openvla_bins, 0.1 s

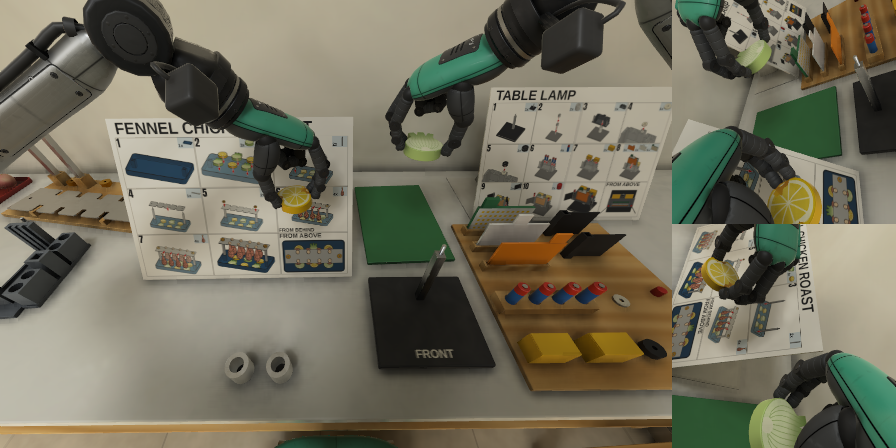R 131 -122 361, 11 53 84, -89 -32 32, 51, tips 15 13 125, 24 78 125, 7 80 126, -10 43 56, -22 42 51. L -59 -45 355, 0 71 71, -87 36 -35, 41, tips 15 -18 124, 24 -74 126, 6 -74 126, -9 -41 64, -21 -39 58. Base. Head 0 34. Camera 426, 0 -71 -71

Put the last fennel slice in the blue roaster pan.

128 128 128 128 128 128 95 129 128 127 128 128 128 128 128 128 128 128 128 128 128 128 128 128 128 128 128 128 69 128 128 128 128 128 128 128 128 128 128 128 128 128 128 128 125 141 128 128 128
